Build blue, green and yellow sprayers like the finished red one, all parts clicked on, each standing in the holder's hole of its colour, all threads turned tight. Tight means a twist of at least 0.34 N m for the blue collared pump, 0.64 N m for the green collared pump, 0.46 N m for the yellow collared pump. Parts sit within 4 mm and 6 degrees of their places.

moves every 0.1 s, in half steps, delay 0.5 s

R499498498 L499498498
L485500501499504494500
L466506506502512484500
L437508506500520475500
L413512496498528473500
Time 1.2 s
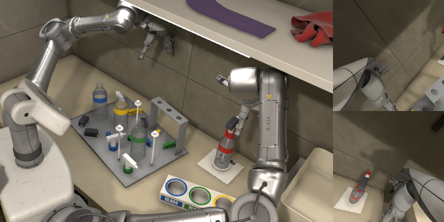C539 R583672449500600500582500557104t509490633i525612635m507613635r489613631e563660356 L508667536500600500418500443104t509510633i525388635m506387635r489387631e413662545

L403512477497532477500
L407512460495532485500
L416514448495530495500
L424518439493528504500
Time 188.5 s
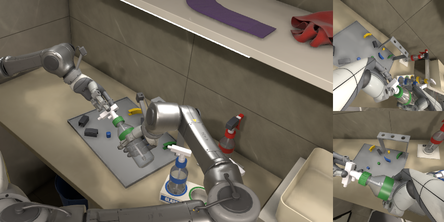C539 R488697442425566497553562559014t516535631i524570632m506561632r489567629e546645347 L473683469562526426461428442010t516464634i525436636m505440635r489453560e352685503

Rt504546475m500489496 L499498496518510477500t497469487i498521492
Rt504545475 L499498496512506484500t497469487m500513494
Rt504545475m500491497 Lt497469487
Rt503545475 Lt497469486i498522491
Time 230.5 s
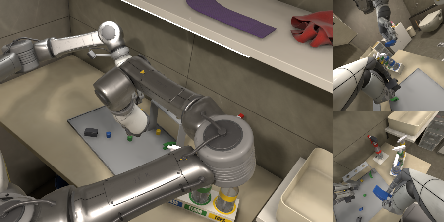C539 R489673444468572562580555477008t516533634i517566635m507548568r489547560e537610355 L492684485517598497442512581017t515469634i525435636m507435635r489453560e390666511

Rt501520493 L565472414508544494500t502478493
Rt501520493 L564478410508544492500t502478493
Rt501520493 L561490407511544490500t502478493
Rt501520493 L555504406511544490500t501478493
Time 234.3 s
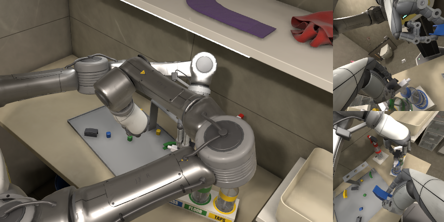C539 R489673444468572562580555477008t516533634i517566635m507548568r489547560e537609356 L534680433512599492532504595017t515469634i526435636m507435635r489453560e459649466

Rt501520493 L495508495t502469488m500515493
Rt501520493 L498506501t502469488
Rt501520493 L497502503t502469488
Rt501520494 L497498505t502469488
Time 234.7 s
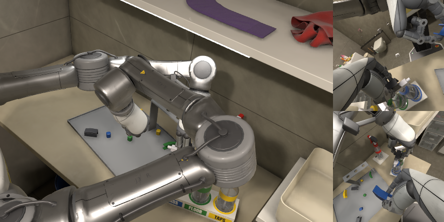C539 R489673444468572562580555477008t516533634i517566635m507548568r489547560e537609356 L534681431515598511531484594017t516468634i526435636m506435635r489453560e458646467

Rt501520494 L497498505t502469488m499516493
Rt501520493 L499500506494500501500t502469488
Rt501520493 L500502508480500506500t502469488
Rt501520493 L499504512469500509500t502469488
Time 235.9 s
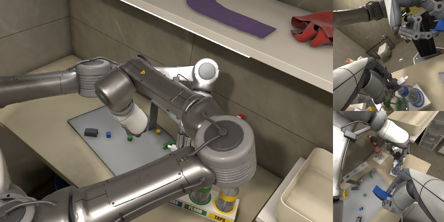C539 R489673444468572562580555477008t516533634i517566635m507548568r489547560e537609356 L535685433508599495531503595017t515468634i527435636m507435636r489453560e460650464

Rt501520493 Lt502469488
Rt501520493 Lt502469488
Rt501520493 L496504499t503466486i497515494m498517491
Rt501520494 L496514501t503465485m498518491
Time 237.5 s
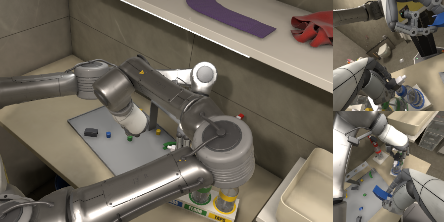C539 R489673444468572562580555477008t516533634i517566635m507548568r489547560e537610356 L534688432509599494532502595016t515469634i525436635m505436634r489453560e460652464

Rt501520493 L496488499t504465486
Rt501520493 L494486499t504465486
Rt501520493 L494490499500500498500t504465486
Rt501520494 Lt504465486
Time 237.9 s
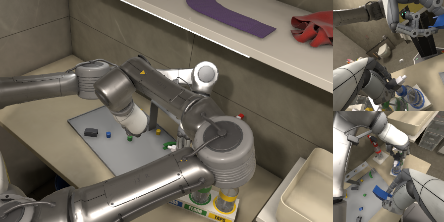C539 R489673444468572562580555477008t516533634i517566635m507548568r489547560e537610356 L534687432508600495532503595017t515469634i525436635m505436634r489453560e460652463

Rt501520494 Lt504465486
Rt501520493 Lt504465486
Rt501520493 Lt504465486
Rt501520493 Lt504465486
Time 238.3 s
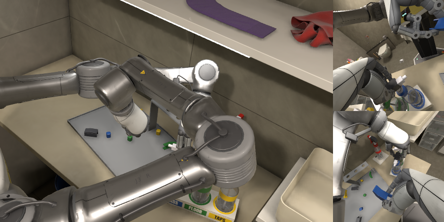C539 R489673444468572562580555477008t516533633i517566635m507548568r489547560e537609356 L534685432508600495531503595017t515469634i526436635m505436635r489453560e460651463

Rt501520493 Lt504465486
R484498498501504502500t502527490i505474489 L496496501500490500500t504466487
R464498498503510505500t502529489i505472488 L496494501500474500500t504467487m501516492
R446500494507520512500t502530488i505471487 L495492503500456500500t504467488i497516494
R441506488511532525500t502530488 L495490505499444498500t504468488m500515493
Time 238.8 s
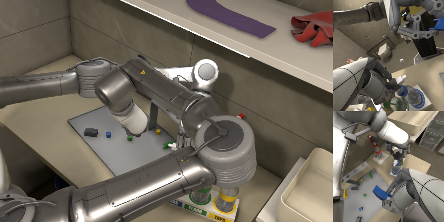C539 R489673444468572562580555477008t516533634i517566635m507548568r489547560e537609356 L535685432509599495531502595017t515469634i526436635m505436635r489453560e460651464

R455512479514540536500t502530488i504471487 L495488503499440498500t504468488i496515494
R482518473517544543500t502529488 L498488501499438498500t505468488
R505522468518544547500t502529488e535550445 L498490501499436498500t505468488e460516548
R520524468519544550500t502529488 L498490501499436498500t505468488i498514494
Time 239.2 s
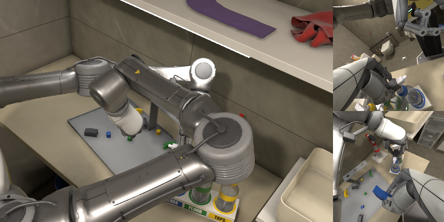C539 R485673443469569565577558474007t516533634i517565635m507548568r489547560e536609358 L535685432509600496519502598017t515469634i526436635m507436635r489453560e458652467

R525524471519542550500t502529488 L498490501499436498500
R529524472519542550500t502529488 L496488501499438498500
R533522475519542550500t502529488 L495488503497446497500
R535520475519540550500t502529488 L495490503497458497500
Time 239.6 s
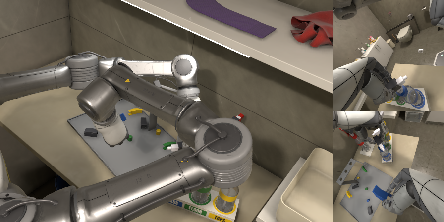C539 R478675440475554580549579463007t516534633i517566635m507548568r489547560e538614358 L535683434511599501475502597017t515469634i525436635m507436635r489453560e449655479

R535520475521540552500t502529488 L496494501498472500500
R534518477521540552500t502529488e501552406
R534516477519538552500t502529488e494548412
R534514479519538552500t502529489e490550418 L496498501500500500500
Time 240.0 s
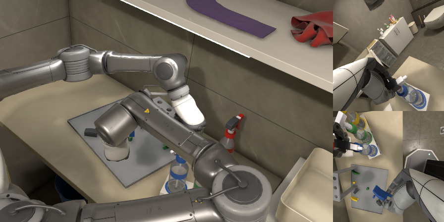C539 R485680435487534593505594467007t516534633i517566635m507548568r489547560e545626342 L535681434511599505435503576017t515469634i526436635m507436635r489453560e442654487

R535512481519538552500t502529489e487552423 Le503502497
R535510483519540552500t502529488e485548431
R535510483519540552500t502529488
R535508483519538552500t502529488
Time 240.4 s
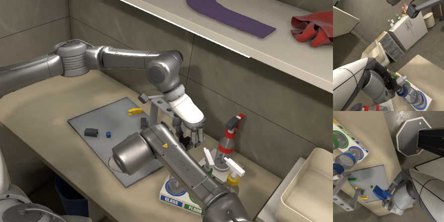C539 R493683430506518598462591486007t516534633i517566635m507548568r489547560e547639321 L534681435511599506423504564017t515469634i526436635m507436635r489453560e439651490

R535504483519538552500t502529488
R534502485516538553500t502529488
R536498486516538553500t502529488
R538494486516538553500t502529488e470570462
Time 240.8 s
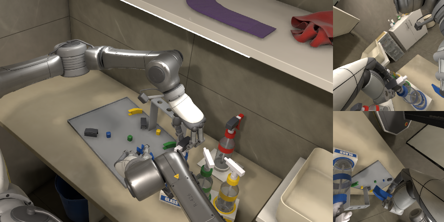C539 R502686426529511595430570513007t516534633i517566635m507548568r489547560e545649305 L534681435511599506423504564017t515469634i526436635m507436635r489453560e439651490

R539492491513534550500t502529489 Lt508468488i497514495m498516492
R536488496511526542500t502529489 Lt508468488
R531490507506518528500t502529488 Lt508468488
R523494518t502529488 Lt508468488
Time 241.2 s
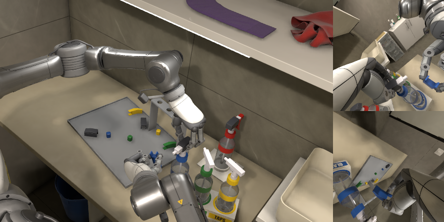C539 R512687422549516585416535542007t516534633i517566635m507548568r489547560e540661292 L534681435511599506423504564017t515469634i526436635m507436635r489453560e439651490

R514496520501502502500t502529488 Lt508468488
R504498511t502529488 Lt508468488
Rt502529488 Lt508468488
Rt502529489 Lt508469488
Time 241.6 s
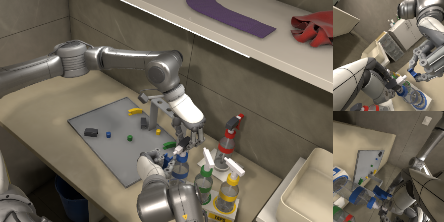C539 R521686420560528575421503562007t516534634i517566635m507548568r489547560e534673286 L534681435511599506423504564017t515469634i525436635m506436635r489453560e439651490

Rt502529489 Lt508469488
Rt502529489 Lt508469488
Rt502529488 Lt508468488
Rt502529488 Lt508468488
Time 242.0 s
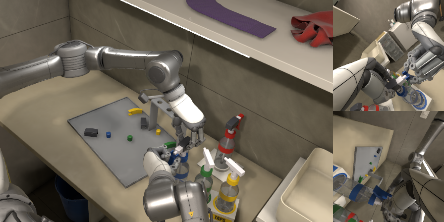C539 R524686423560530574422500563007t516534633i517566635m507548568r489547560e535676288 L534681435511599506423504564017t515469634i525436635m506436635r489453560e439651490

Rt502529488 Lt509469488
R496498501498498500500t502529488 Lt509469488
R498500501496496501500t502529489 Lt509469488
R499500504t502529489e511474507 Lt509469488
Rt502529489e505490505 Lt509468488
R499498504t502529488 Lt509468488
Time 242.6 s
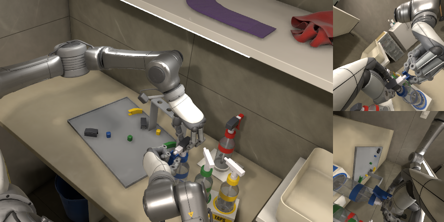C539 R524686423560529574422500563007t516534633i517566635m507548568r489547560e535676288 L534681435511599506423504564017t515469634i525436635m506436635r489453560e439651490

R499498504t502529488 Lt509469488
R499498504t502529488 Lt509469488
R501498504t502529489 Lt509469488
R501498502t502529489 Lt509469488
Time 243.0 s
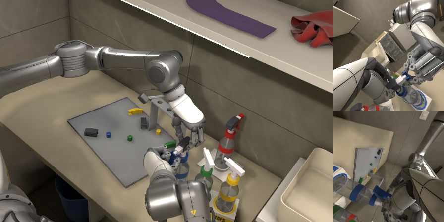C539 R524686423559531575421500562007t516534634i517566635m507548568r489547560e536673289 L534681435511599506423504564017t515469634i525436635m506436635r489453560e439651490

R500498500t502529489 Lt509468488
R496496501t502529489 Lt509469488
R491496504t502529489 Lt509469488
R493498503t502529488 Lt509469488
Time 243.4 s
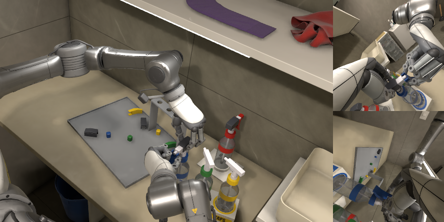C539 R525686424559531575421501562007t516534633i517566635m507548568r489547560e536673290 L534681435511599506423504564017t515469634i525436635m506436635r489453560e439651490

R498500501t502529488 Lt509469488
R501498502t502530488 Lt509468488
Rt502529488 Lt509469488
R498498501t502529488 Lt509469488
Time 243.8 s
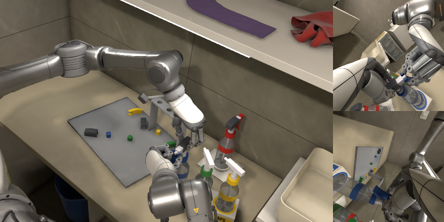C539 R525686424559531575421501562007t516534634i517566635m507548568r489547560e536672290 L534681435511599506423504564017t515469634i525435635m506436635r489453560e439651490

Rt502529488 Lt510469488
Rt502529489 Lt510469488
Rt502529489 Lt510469488
Rt502529489 Lt510469488
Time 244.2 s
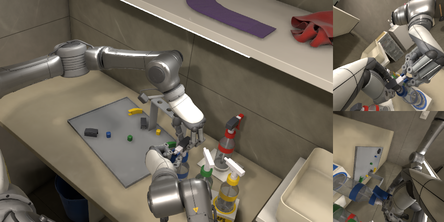C539 R525686425559531575421501562007t516534634i517566635m507548568r489547560e536673290 L534681435511599506423504564017t515469634i525436635m506436635r489453560e439651490

Rt502529488 Lt510469488
R498498501t502531487i506469485 Lt510467487i497516494m500517491
R499498504t502533486i506467484 Lt510465486i497517493m500518491
R502496509t502533486 Lt510465485
R504496509t502533486i506467484 Lt510465485m498519490
R504496509t502533486e507490512 Lt510465486
R504498509498500500500t502533486 L495498497t511465486
R504498509498500501500t502533486 L494496492t511465485
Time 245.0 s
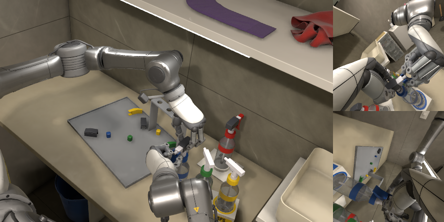C539 R526686425559531575421501562007t516534634i517566635m507548568r489547560e537673291 L534681435511599506423504564017t515469634i525436635m506436635r489453560e439651490

R504496509498500501500t502533486 L492496490498500501500t511465485m499518490
R506496510t502533486 L491498486t511465485
R507498512500502498500t502533486 L491498486t511464486m500518491
R507498512503502497500t503533486 L490498483t511464485m501517491
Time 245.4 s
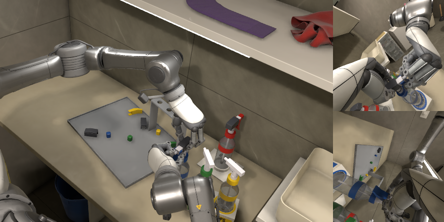C539 R527686427559531575421501562007t516534634i517565635m507548568r489547560e537672292 L534681435511599506423504564017t515469634i525436635m507436635r489453560e439651490

R509498512505500495500t503532486 L490498483498502501500t504465486m501516493
R509498512505500495500t503532486 L488498483t504465485
R511498515t503532487 L488498481t504465485
R511496515500500500500t503532487 Lt504465485
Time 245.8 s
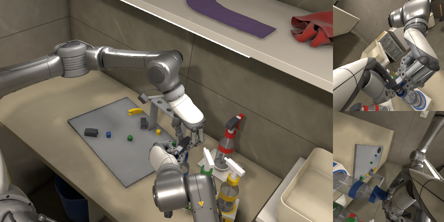C539 R527686428558533574421501562007t516534633i517565635m507548568r489547560e538671293 L534681434510599506423504563017t515469634i524436635m504436634r489453560e439651490

R513496515498500500500t503532487 Lt504464486
Rt503532487 Lt504464485
Rt503532487 Lt504464485
Rt503532487 Lt504464486
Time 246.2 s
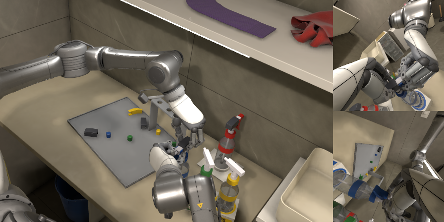C539 R528686428559530575421501562007t516534633i517565635m507548568r489547560e538672293 L534681434510599506423504564017t515469634i524436635m506437635r489453560e439651490

Rt503532487 Lt504464486
Rt503532487 Lt504464486
R509498514t503532487 Lt504465486m499515492
R507498512t503531488i506468485 L490498489t504466487
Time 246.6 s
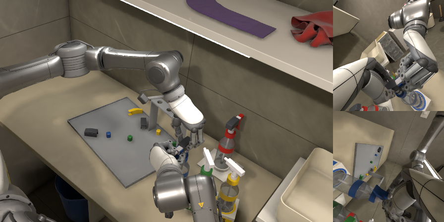C539 R528686428559531575421501561007t516534633i517565635m507548568r489547560e538672293 L534681434510599506423504564017t515470634i524436635m506437635r489453560e439651490

R504498507t503530488 L493498494t504466487i499515494m500514493
R501498504500502500500t503528489i506470487 L495498497500500500500t504467487
R500498502t503529489 L496498499500500498500t504467487
R498498501t503528489 L498498501500500498500t504468488
R496498499t503528489i506470486 L497498503t504468488
Rt503528489 L497498503t504468488i497514494
R495498497t503528489 L497498503t504468488
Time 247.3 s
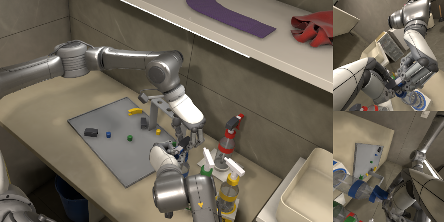C539 R528686428559531575421501562007t516534633i517566635m507548568r489547560e538672293 L534681434510599505423504564017t515470634i525436635m507437635r489453560e439652489

Rt503528489i506469486 L497498503t504468488
Rt503528489 Lt504469488
Rt503528489 Lt504469488
Rt503528489 Lt505469488
